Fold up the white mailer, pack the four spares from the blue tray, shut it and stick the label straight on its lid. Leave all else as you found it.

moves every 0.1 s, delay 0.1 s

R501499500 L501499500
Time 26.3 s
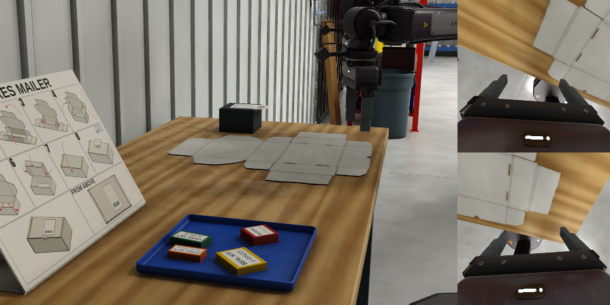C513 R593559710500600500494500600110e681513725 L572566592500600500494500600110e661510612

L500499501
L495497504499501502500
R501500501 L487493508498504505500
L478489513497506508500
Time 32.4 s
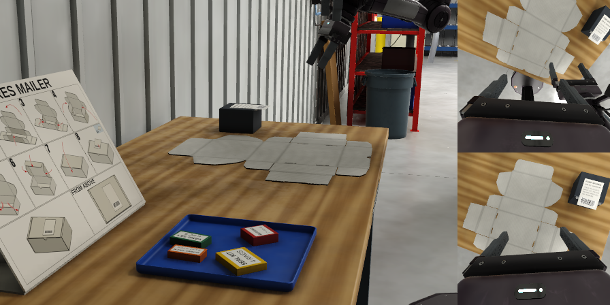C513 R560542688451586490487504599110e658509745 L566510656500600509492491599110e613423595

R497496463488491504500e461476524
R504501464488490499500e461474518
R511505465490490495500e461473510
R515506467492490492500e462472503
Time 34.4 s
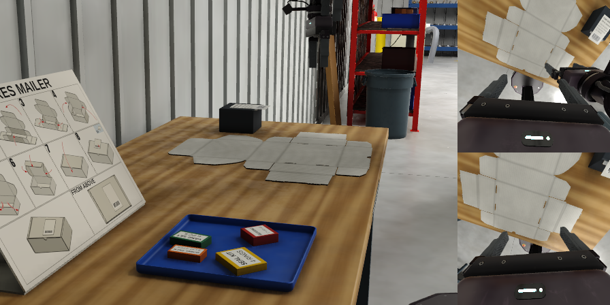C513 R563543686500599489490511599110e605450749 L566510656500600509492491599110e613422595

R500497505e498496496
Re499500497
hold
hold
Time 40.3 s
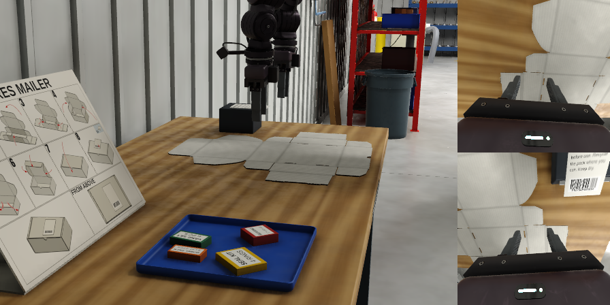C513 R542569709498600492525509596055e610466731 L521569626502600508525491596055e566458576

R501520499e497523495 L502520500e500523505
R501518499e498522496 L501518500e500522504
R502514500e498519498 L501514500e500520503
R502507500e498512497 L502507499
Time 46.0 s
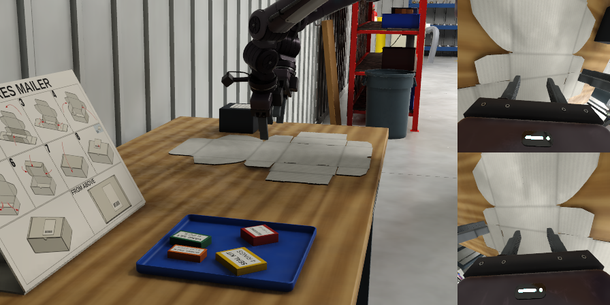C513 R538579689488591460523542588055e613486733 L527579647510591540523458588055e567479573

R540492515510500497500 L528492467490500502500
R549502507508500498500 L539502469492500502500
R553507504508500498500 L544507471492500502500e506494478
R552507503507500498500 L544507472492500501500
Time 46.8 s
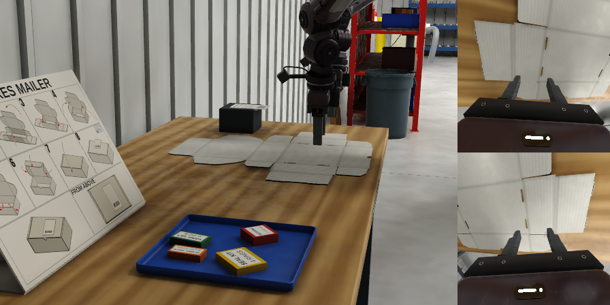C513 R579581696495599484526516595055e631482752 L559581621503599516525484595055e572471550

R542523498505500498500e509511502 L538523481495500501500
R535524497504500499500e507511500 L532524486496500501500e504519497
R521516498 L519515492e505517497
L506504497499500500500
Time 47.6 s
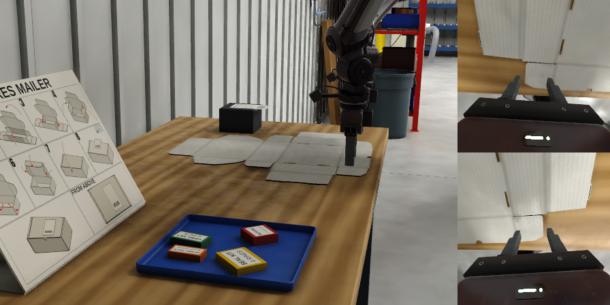C513 R596591695498600491526509596055e637486753 L574591613502600508525491596055e575478546

hold
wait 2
R500504501 L501505500
R501509501 L501510501
R502511500 L501511501
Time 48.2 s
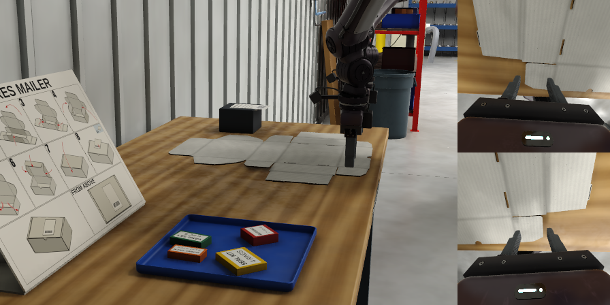C513 R596593695498600491526509596055e637486753 L574593613502600508525491596055e575479546

R501511499 L501511500
R501511499 L502511500
R501510499 L502510501
R500506497 L502506504
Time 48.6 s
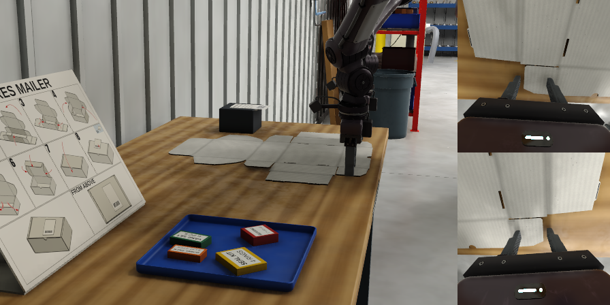C513 R596598695498600491526509596055e636489752 L574598613502600508525491596055e575482548

R500502494 L503501506
R499501492 L503501508
R499501490 L502501507
R499500493 L502500506
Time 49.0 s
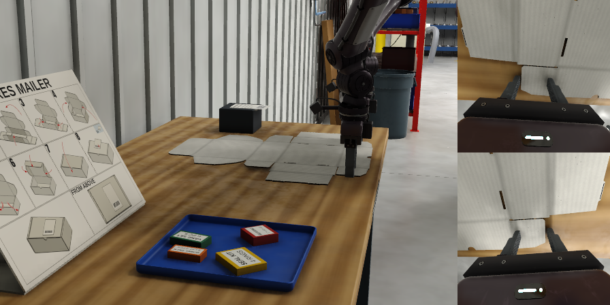C513 R596599694498600493526508596056e635490751 L575599615502600507525493596056e574483551

hold
R500498496 L501497505
R500495496 L501495505
R500491495 L502491505503500500500
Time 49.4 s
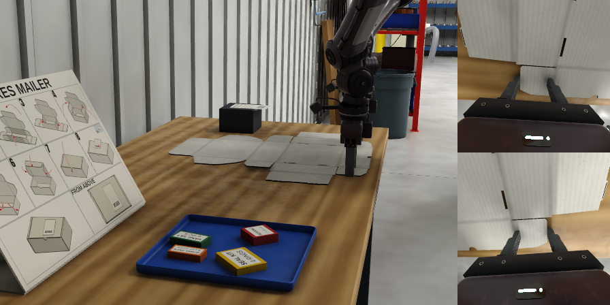C513 R596598693498600493526507596057e634490750 L575598615502600507525493597057e574483551

R500487494496500501500 L502487505505500499500
R499483492491500502500 L503483506509500498500
R499481491487500504500e518488514 L503481508513500497500e510489478
R498479489484500505500 L504479511515500496500
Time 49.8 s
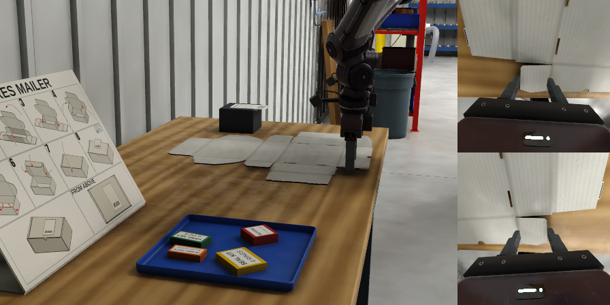C513 R595593692496599486526515595057e637488753 L575593616504599514525485596058e576481546

R497478486483499504500 L504478513517500496500
R497479483484499504500 L505479516517501496500
R496482481484500505500 L505483518516501496500
R495489479485500504500 L506488521515500496500
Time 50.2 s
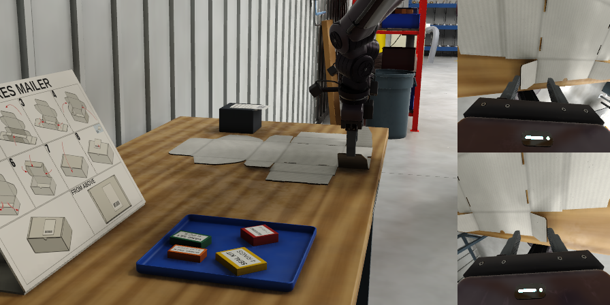C513 R594583688490593465524536590057e647483759 L576584620509593535524464590057e582477536

R495495477487499503500 L507494524513500496500
R494503473491499502500 L508503527509500497500
R493512470 L508512529e489513517
R493521471497500500500 L508521528e486514522
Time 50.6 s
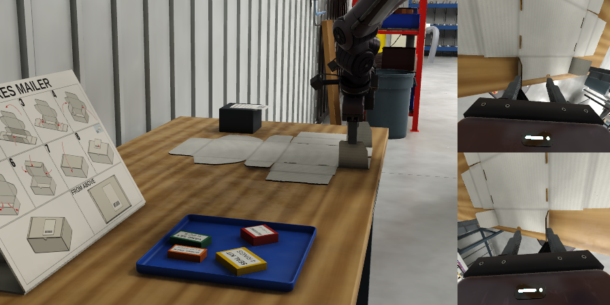C513 R592578680487588453522548585052e649483759 L578578629512587547522452585052e583477534

R495529477 L506529523
R492518477 L504518523
R498512482 L507512516
R503512487 L509512510
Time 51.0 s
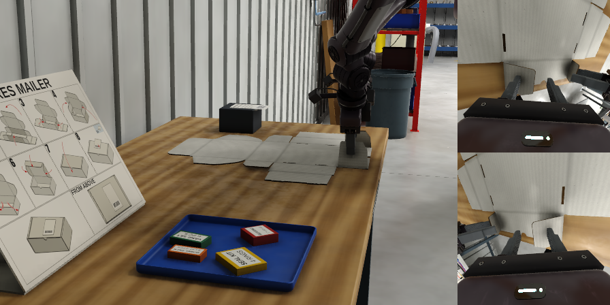C513 R588587671488587452523549584055e641491754 L579587638514587547521451584055e578483543

R502512491e492506493 L506511507
R500511496e492504494 L502510504
R499506499 L499507501
R500491504 L498492496
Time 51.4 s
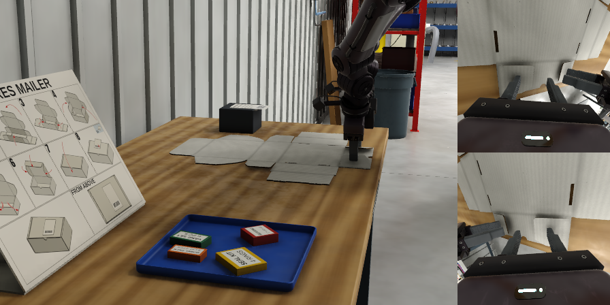C513 R589593667487587452522550584055e638494751 L582592642513587548522450584055e577487547

R503476509502500500500 L498477490498500501500
R506469516505500499500 L497468483495500502500
R506468522508500498500 L494467478493500502500e501475488
R498472529510500497500 L485472476490500503500e498475494
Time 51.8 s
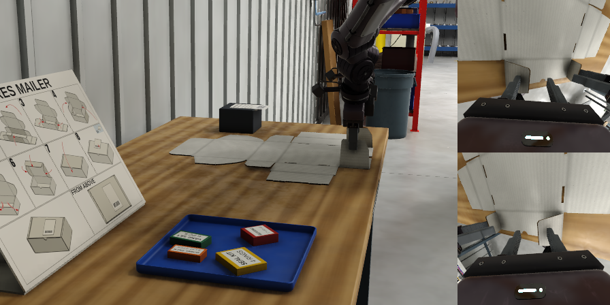C513 R590582672488589456523545586055e641489754 L580582636511589544522455586055e578482543

R488480534512500497500 L474480477488500503500e494480503
R474493533511500497500 L461493484489500502500e489487514
R462503530508500497500 L452503492491501502500e485494524
R457506528507500498500 L448507496492501502500e484498529
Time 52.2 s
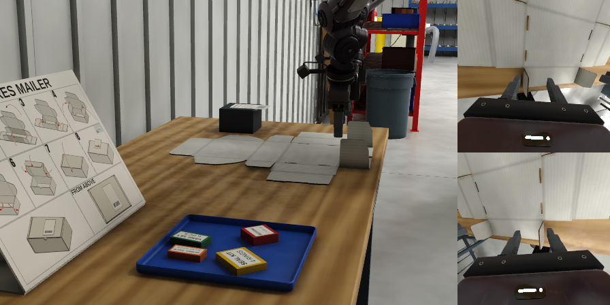C513 R582576686492595471525530592055e638482755 L567576628508595529524470592055e576474543

R458507528508500498500 L449507497493500502500e485498530
R459507528508500498500 L451507496493500502500
R460508527507500499500e469498476 L452507496492500502500
R460512525507500499500 L453512498493500502500
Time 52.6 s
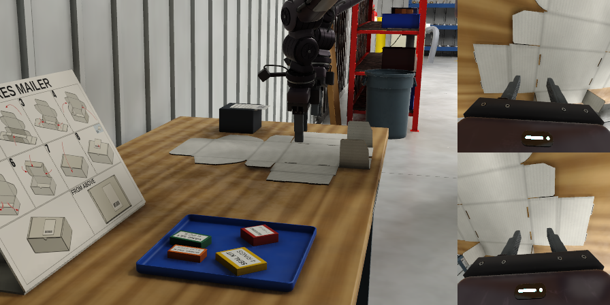C513 R563580699495598481526519595055e626481748 L543580627506598518525481595055e570473555

R461518523507500499500 L455518499494500503500
R465523519506500499500 L460524500495500502500
R470524514504500499500 L467524502496499502500
R484515507503500500500 L482515502
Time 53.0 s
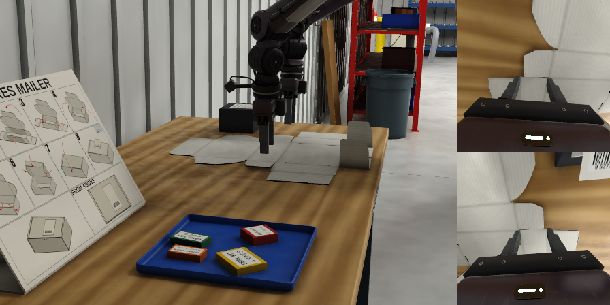C513 R546589709498599490526510596055e613483734 L524589627503599510525490596055e567477573

R496504501 L496504500499500501500
hold
hold
hold
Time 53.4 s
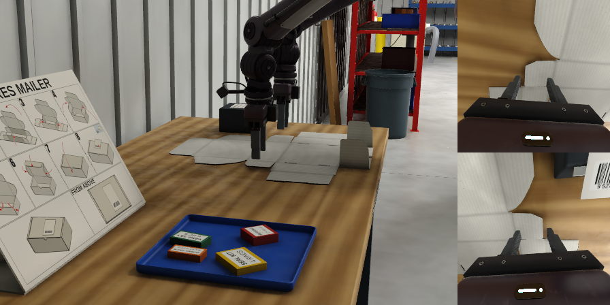C513 R543591710498600492526509596055e609485728 L521591628502600508525491596055e567480579

hold
hold
R502500500 L501500499
hold
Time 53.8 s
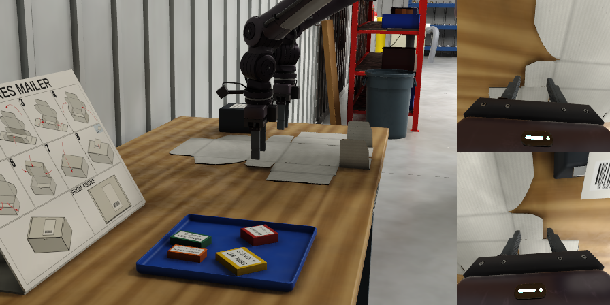C513 R543591710498600492526509596055e609486728 L520591628502600508525491596055e567480580

hold
hold
hold
R502505500 L502504500
R502509500 L502509500
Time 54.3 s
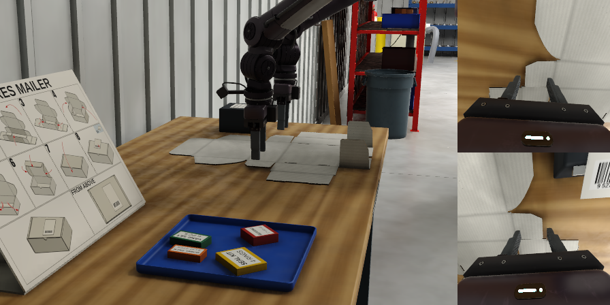C513 R543591710498600492526509596055e609486728 L520591627502600508525491596055e567481580

R503511499 L502511500
R502510499 L503511500
R503510499 L503510500
R503509499 L503509501
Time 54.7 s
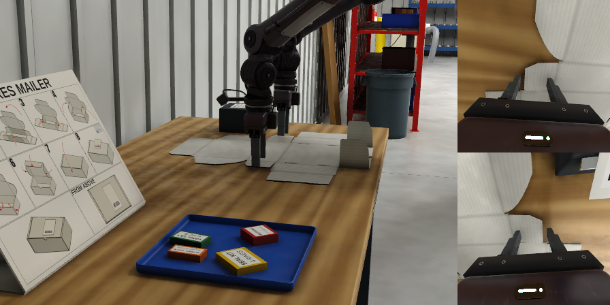C513 R543596710498600492526509596055e609489725 L521596628502600508525491596055e568484582

R501505496 L503506503
R500502493 L503502506
R500502491 L504502508
R499502491 L504502509
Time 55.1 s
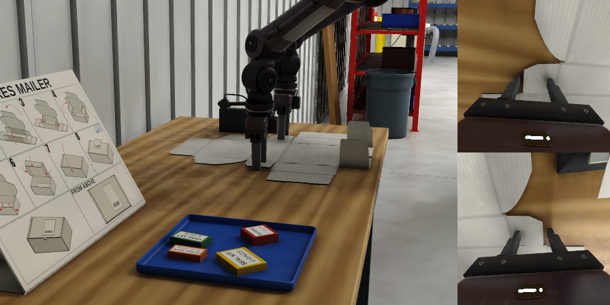C513 R543599709498600493526507596056e608490723 L521599628502600507525492597057e568486584

R500502492 L504501507
R500501492 L503500505
R500499493 L503498504
R501496494 L503496503e499496502
